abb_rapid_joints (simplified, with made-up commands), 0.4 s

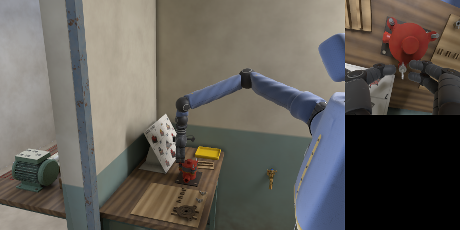R joints 106 48 -121 95 -69 11 29, 796 -381 111, -2 5 -100, -30 95 5, 28, tips 0 -26 159, 15 24 160, -15 24 160. Torso joints 734. Base. Camera 295 1045 882, 35 -89 -30, -93 -37 1
MoveAbsJ [105.6,47.6,-120.6,95.0,-68.9,11.0,29.1], v10, fine, tool0;
g_MoveTo 27.7;
Set_thumb [0.0,-25.9,158.7];
Set_index [15.2,24.1,160.0];
Set_middle [-15.2,24.4,160.0];
Set_torso [734.4];
Set_base [0.0,0.0,0.0];

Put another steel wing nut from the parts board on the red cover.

MoveAbsJ [107.9,48.3,-118.7,99.0,-71.7,11.4,33.1], v150, fine, tool0;
g_MoveTo 27.8;
Set_thumb [0.0,-25.8,158.7];
Set_index [15.2,24.3,159.9];
Set_middle [-15.2,24.5,159.9];
